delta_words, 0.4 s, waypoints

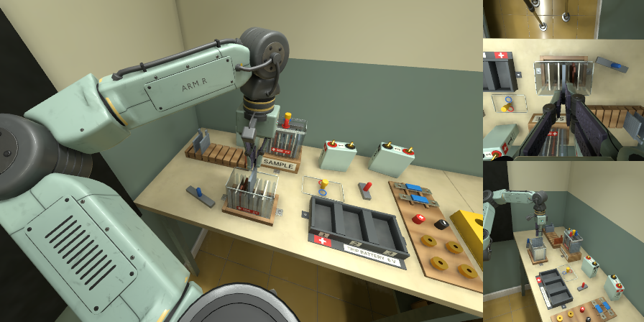R 36 310 349, 0 100 1, -95 0 30, 6. Base. Head -2 42. Camera 497, 0 67 74, 100 0 0

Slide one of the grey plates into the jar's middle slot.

R right 2 down 54 away 2 tipnear 1 close 6 B500500500 E502500
